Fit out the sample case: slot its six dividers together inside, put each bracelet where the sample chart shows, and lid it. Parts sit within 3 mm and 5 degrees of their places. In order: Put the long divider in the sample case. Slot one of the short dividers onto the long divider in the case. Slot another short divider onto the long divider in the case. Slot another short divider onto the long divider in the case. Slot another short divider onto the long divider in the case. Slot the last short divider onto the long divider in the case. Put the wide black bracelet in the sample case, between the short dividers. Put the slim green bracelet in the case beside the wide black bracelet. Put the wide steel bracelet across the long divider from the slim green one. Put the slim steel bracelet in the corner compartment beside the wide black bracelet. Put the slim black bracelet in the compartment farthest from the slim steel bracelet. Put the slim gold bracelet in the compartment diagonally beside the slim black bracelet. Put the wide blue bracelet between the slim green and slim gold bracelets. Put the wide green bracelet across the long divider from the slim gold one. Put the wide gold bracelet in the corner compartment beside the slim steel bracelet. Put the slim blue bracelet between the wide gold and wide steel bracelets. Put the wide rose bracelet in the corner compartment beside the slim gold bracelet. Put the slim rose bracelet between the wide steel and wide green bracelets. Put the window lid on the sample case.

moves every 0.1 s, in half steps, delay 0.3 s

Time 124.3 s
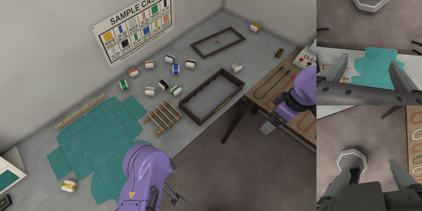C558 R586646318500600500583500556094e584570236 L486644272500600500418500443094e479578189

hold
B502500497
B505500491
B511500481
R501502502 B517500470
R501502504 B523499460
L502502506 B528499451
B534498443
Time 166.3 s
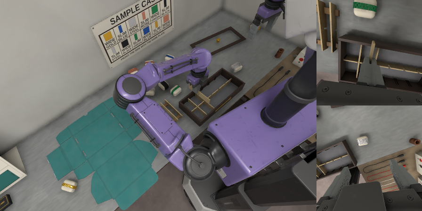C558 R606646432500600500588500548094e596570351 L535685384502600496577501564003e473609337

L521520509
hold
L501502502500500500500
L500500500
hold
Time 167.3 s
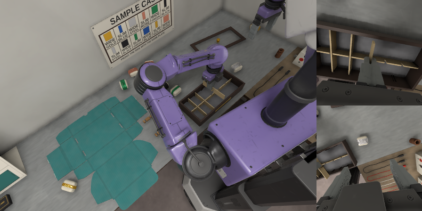C558 R606646432500600500588500548094e596570351 L549690389504600495577500564003e482612345

L499522503503500503500
L500524500509500505500
L501524497509500505500
L501528497507500506500e504508505
L499532498503500503500e503518507
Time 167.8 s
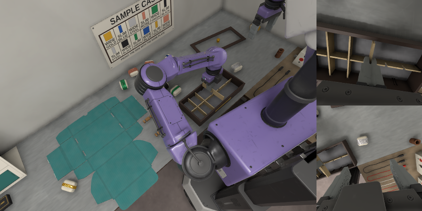C558 R605646432500600500588500548094e596570351 L549694390503600496577500564003e483613346

L500536500
L500534500
L500530500
L500518500
hold
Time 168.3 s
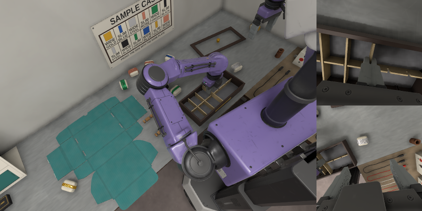C558 R605646432500600500588500548094e596570351 L549701390500600500577500564003e484616347

hold
hold
L500500500500500500512
hold
hold
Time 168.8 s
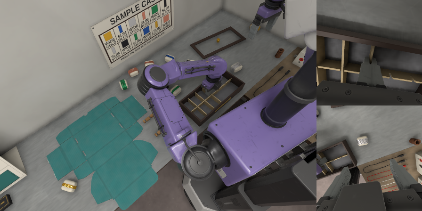C558 R605646432500600500588500548094e596570351 L549704390500600500577500564003e484617348

hold
L500492500
L500478500
L497458499
L495438498
L480434493e478470476
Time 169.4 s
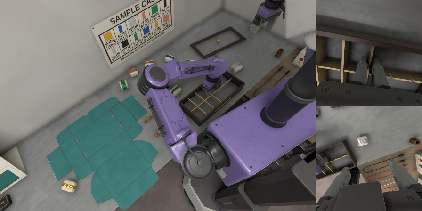C558 R605646432500600500588500548094e596570351 L549704390500600500577500564015e484617348

L457444484
L427466473500498500505
L404482464
L390492459498496501500e415498430
L387496458
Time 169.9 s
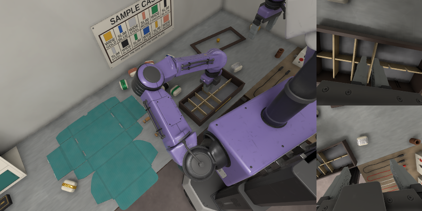C558 R606646432500600500588500548094e596570351 L545691388500600501577500564015e480611343

L384500457498496501500
L384502457
L384504457e431518407
L384506457498498501500e437526404
L390516459498496501500e445534410
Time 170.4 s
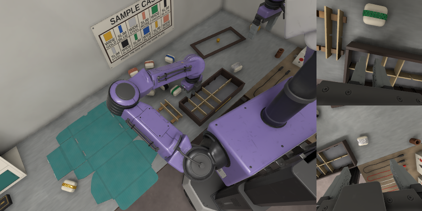C558 R605646432500600500588500548094e596570351 L520690379500600501575499566020e462610327

L399532462
L422544470
L452546482498498501500
L480536493
hold
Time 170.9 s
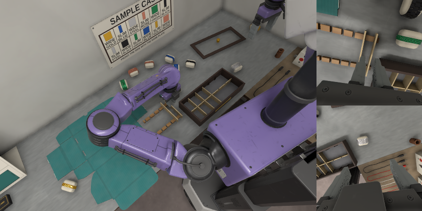C558 R605646432500600500588500548094e596570351 L494694369501600500574499567020e447617303

hold
hold
hold
L498504501501504502500
L498508505501508502500
L496520506500508500500
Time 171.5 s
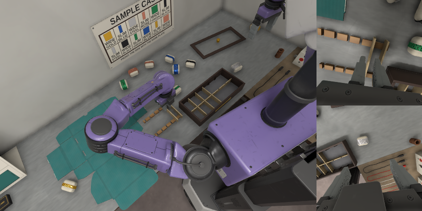C558 R606646432500600500588500548094e596570351 L492699368500600500573500568020e446619302

L496528506500506500500
L497534503500504500500
L501534502
L500522500
L502510499
